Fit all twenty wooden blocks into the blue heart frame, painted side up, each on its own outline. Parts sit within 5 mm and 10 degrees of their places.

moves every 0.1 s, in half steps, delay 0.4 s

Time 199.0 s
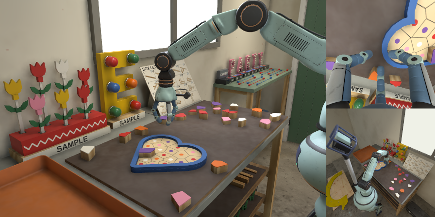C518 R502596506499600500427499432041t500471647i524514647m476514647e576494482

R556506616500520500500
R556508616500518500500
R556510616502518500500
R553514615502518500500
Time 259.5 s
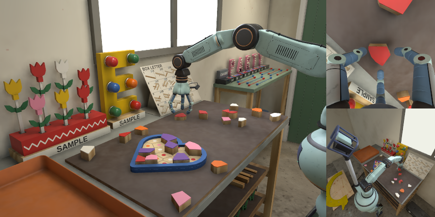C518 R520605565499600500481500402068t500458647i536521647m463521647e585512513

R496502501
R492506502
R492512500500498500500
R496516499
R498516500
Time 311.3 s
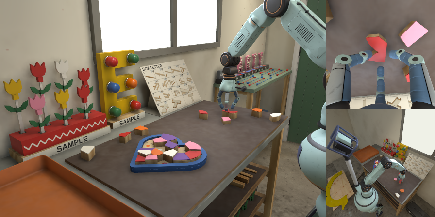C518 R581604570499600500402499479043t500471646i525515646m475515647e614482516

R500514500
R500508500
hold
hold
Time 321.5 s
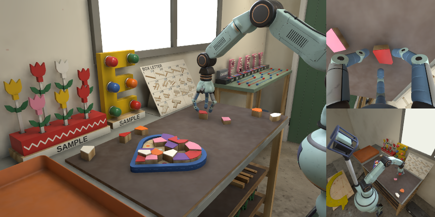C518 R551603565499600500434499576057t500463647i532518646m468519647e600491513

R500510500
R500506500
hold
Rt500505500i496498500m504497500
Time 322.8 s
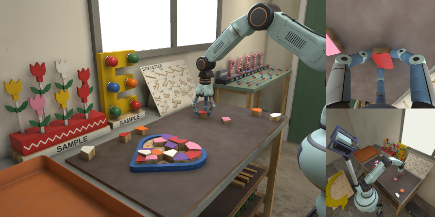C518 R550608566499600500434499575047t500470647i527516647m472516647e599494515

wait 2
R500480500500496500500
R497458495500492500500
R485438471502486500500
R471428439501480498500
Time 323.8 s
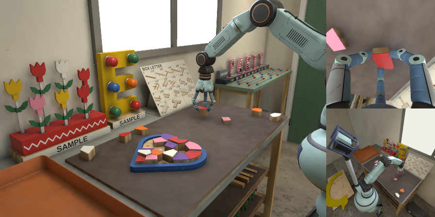C518 R549600563499600500430499571046t500470647i527516646m473516646e600489511

R445484386498478500500
R444488384498478500500
R444492384500478500500
R444498382500480500500
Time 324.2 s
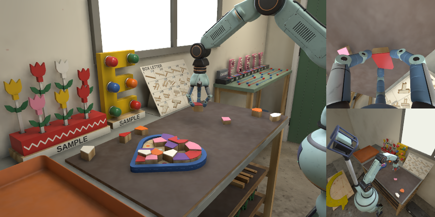C518 R539589541499600501420499560046t500470647i527516646m473516646e598480498

R444500382498480500500
R444502384498478500500
R445506386498478500500
R444512384498478500500
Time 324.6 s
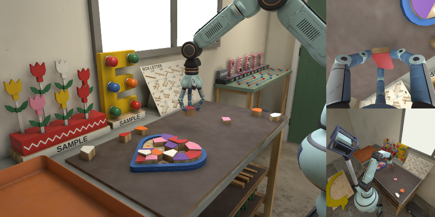C518 R526587516500600501411499546046t500470647i527516646m473516646e594478486

R445516386500480500500
R445520389500480500500m505496499
R455526406499480502500
R464530424499482502500
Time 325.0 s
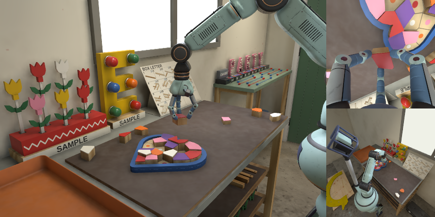C518 R514587490500600501405499531046t500470647i527516646m473516646e587480475

R477528452498488500500
R486522476498494500500
R494512491
R500504498500498502500
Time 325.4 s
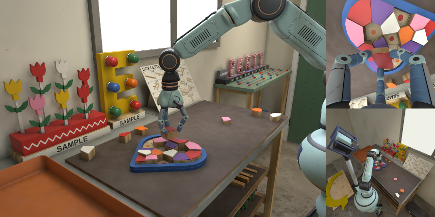C518 R503592467500600501401500516046t500470647i527516646m473515646e579487465

hold
hold
R499500502
R499504502500498500500
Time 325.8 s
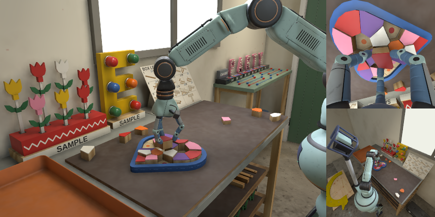C518 R499596460500600500400500510046t500470647i527516646m473515647e576492462

R498510500
R500514500
R500520500
R500526500
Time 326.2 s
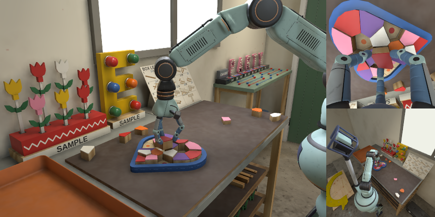C518 R499596460499600501400499509046t500470647i527516646m473515647e576491462

R500524500
R500520500
hold
R500504500
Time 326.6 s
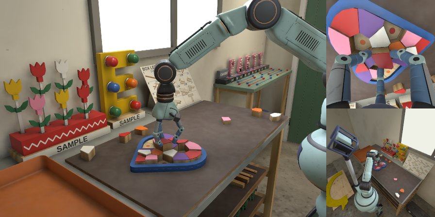C518 R499600460499600501400499508046t500470647i527516646m473515647e575493462

hold
Ri495496498m507497498
Rt500504499i496497499m505498499
Rt500501500i499499500m502499500
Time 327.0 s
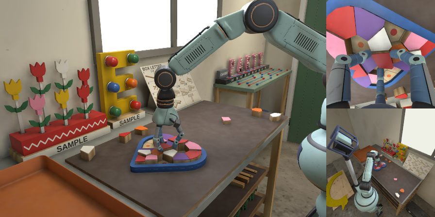C518 R499604460499600501400499508046t500470647i527516646m473515647e573495462

Rt500499500i501501500m499500500
Rt500497500i503502500m497501500
Rt500496500i503502500m496502500
Rm498501500
hold
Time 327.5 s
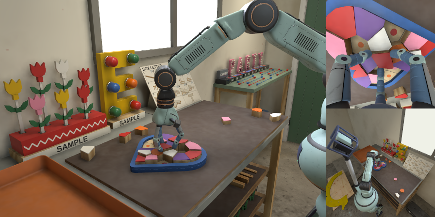C518 R499604460499600501400499508047t500469647i527516646m473516647e573495462

hold
R500498500
R500492500
R500486500
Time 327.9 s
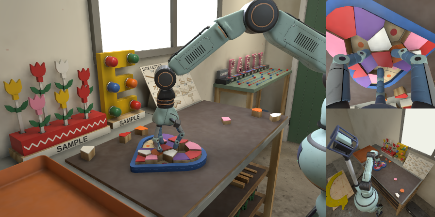C518 R499604460499600501400499508054t500465647i530518646m469517647e573495462

R500484500
R500486500
R500492500m500501500
hold
hold
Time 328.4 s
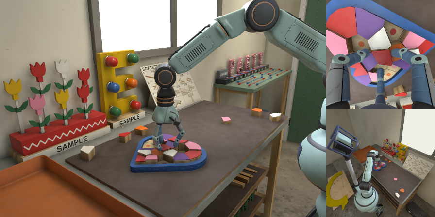C518 R499602460499600501400499508054t500465647i530518646m469517647e574494462

R511488512500506500500t500501500i499499500m501499500
R525478527500516500500
R548478557500530500500
R570484582500540500500
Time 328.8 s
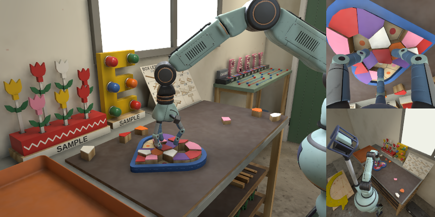C518 R499600460499600501400499508055t500465647i530518646m469518647e574493462

R584488595500546500500
R589490600500546498500
R589496598500546498500
R587500601500546500500
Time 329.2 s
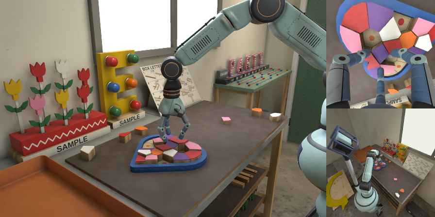C518 R507597469499600501403499524053t500466647i530517646m470517647e579488465

R587500601500546500500
R588502603500546498500
R587506601500544498500
R589508600501544498500
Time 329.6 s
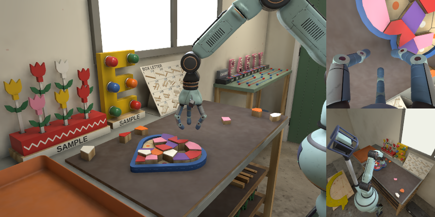C518 R526595490499600500417499556052t500466647i530517646m470517647e590477475

R589510600502546500500
R587514599502546500500
R585520599500546498500
R584524597500546498500
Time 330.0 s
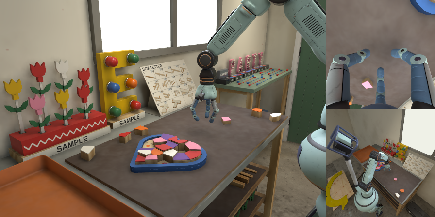C518 R545596513499600500441500581052t500466647i530517646m470517647e600472485

R573528586502542500500
R559530568502536500500
R539526544501526498500
R520520524501516498500
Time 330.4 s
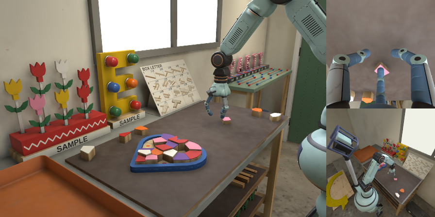C518 R564600534499600499472500596052t500466647i530517646m470517647e608472495

R509512510
hold
hold
hold
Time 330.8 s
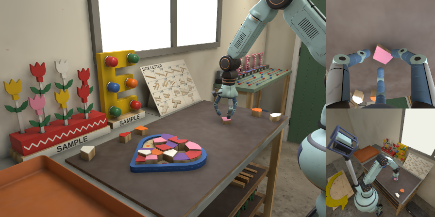C518 R576605547499600500496500600052t500466647i530517646m470517647e611475505

hold
R496506501
R496512501
R498516500
R498518500
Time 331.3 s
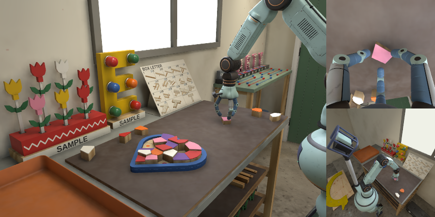C518 R576607548500600500498500600052t500466647i530517646m470517647e611476506

R498516500
R500512502
hold
hold
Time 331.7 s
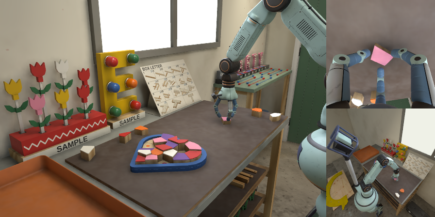C518 R576609548500600500497500600052t500466647i530517646m470517647e610478507

Rt500506500i496498501m505497500
hold
Rt500506500i496498500m505497500
Rt500506500i495497500m505497500
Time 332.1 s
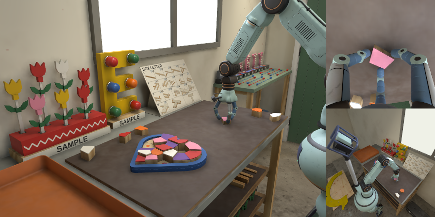C518 R576611549500600500497500600052t500466647i530517646m470517647e609479508

Rt500506500i495497500m505497500
Rt500503498i495497498m504498498
Rt500505497i491495496m508496496
hold
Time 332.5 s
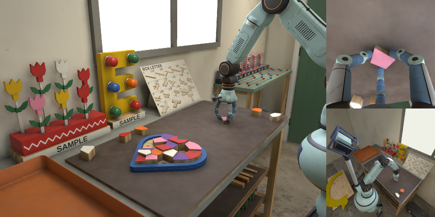C518 R576611549500600500497500600043t500471647i526515647m475515647e609479508

Ri492497497
Rt500504499
hold
hold
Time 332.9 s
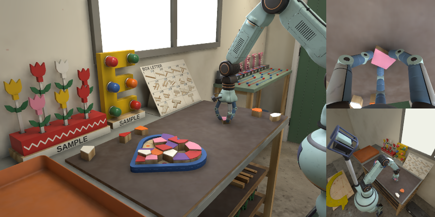C518 R576611549500600500497500600039t500474646i525514647m476513647e609479508

R500480500499492502500
R495458495499484502500
R474436477499472502500
R451428456497460503500
R426438437495456503500m508498497
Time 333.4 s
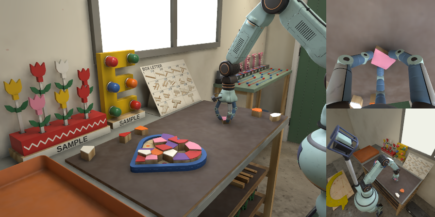C518 R576611549500600500497500600038t500474646i525514647m476513646e609479508

R410456424495456503500
R403470420495456505500
R400478416495456505500
R400484416495456505500
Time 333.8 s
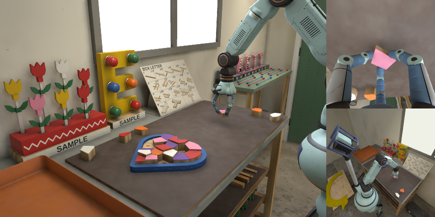C518 R570599544498600499477501597038t500474646i525514647m476513646e611473501

R398488415496456507500
R400494416496456509500
R400496416496456509500
R400500416496456509500
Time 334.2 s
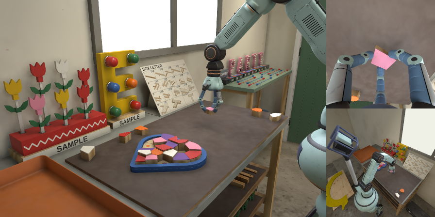C518 R550591526496600495447502584038t500474646i525514647m476513646e606471492

R398502415496456509500
R398504415498458509500
R400508416498458511500
R400512416498456511500
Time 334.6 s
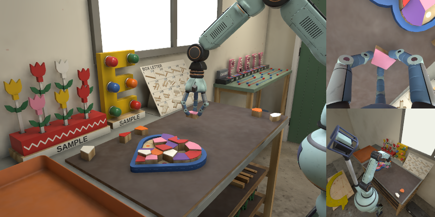C518 R528589508494599491422501562038t500474646i525514647m476513646e596476486

R403518420498458511500
R414522430498460511500
R431526442498464511500
R454524463498476509500
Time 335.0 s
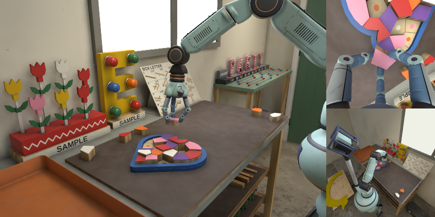C518 R506590489492599487406497533038t500474646i525514647m476513646e584485479

R475518481497486507500
R490510492
hold
R500500500500500500500
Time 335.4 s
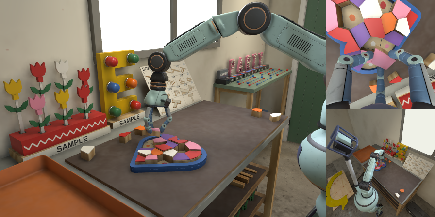C518 R487594473490598483401490504038t500474646i525514647m476513646e573498473

hold
hold
R500502502
R501508504500502500500t500503499i491498497m508498498
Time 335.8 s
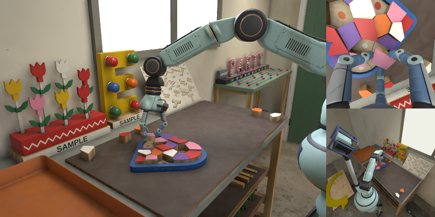C518 R484597470489598482401488497038t500474646i525514647m476513646e571502472

R501520504
R500530502
R502532500
R500528498i492497497m509499498
R500524500
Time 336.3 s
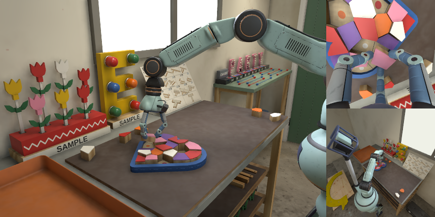C518 R484598471488598482401488498038t500474646i524515647m476514646e570502472

R500520500
R497512497
R495504495
R497500497
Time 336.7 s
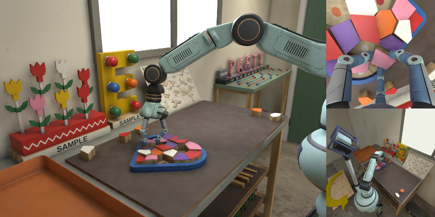C518 R484605471489598482401488498039t500474646i524515647m476514647e569505473

hold
hold
Rt500502499i493498498m506498498
Rt500501500i498499500m502499500
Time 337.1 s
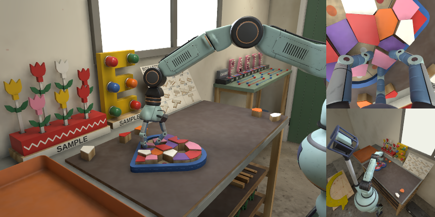C518 R484607470489598482401488498039t500475646i525515646m476514647e568507472

Rt500499500i501501500m499501500
Rt500497500i503502500m497502500
Rt500495500i504502500m496503500
hold
Rt500496500i501500500m498501500
hold
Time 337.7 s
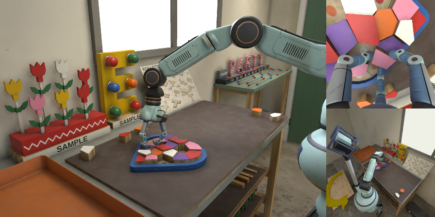C518 R484607470489598482401488498040t500474646i526515647m475514647e568507472

R498500499
R495500495
R491500490
R491500490
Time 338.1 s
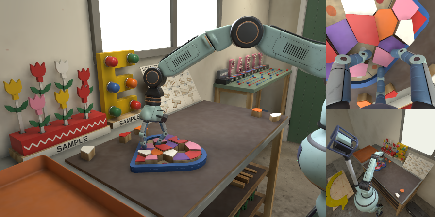C518 R484607470489598482401488498049t500469646i529517647m471517647e568507472

R494500493
hold
R498498500
R500490500
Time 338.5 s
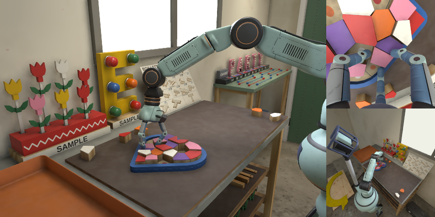C518 R482607469489598482401488498050t500468646i529517647m471517647e568508472

R500484500
R500484500
R500488500
R500492500
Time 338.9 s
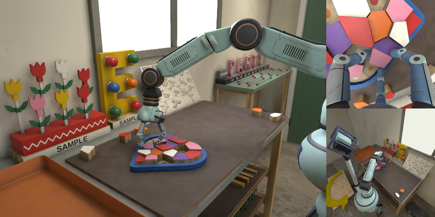C518 R482606468489598482401488498050t500467646i529517647m471517647e567509471

hold
hold
hold
R500494500
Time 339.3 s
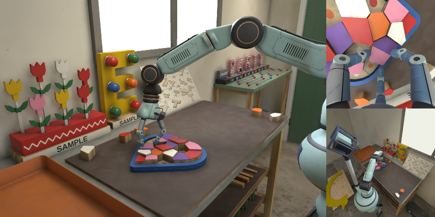C518 R482603468488598482401488498050t500467646i529517647m471517647e568507471

R500488500
R500476500
R500466500502502500500t500497501i502501500m498501500
R501454498504510499500
R506450490508522498500t500497500
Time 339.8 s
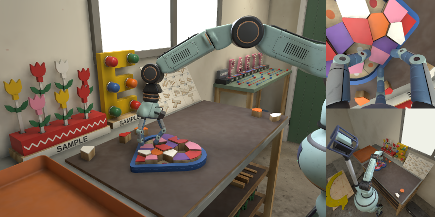C518 R482603468489598482401488498050t500467646i529517647m471517647e568507471

R518462471515538501500
R530480452519552502500
R534496445521558503500
R532510452522560507500
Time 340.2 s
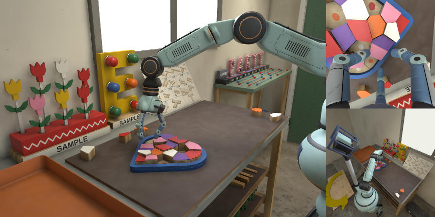C518 R482595468488598483401488501053t500465647i530517647m470518647e570503470

R526520461519560512500
R519524469518560514500
R513524478516554515500
R509524486516548515500
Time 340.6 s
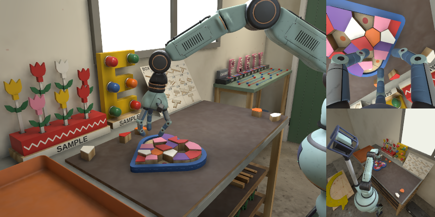C518 R487590460484599501407485534055t500464647i531518647m469518647e576492462

R504516493511534512500
R501510496506522509500
hold
hold
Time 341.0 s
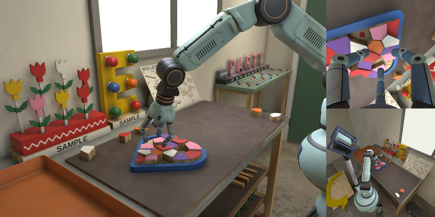C518 R491595454479595522431470566055t500464647i531518647m469518647e577489452

hold
R500512502
R502524501
R502528500
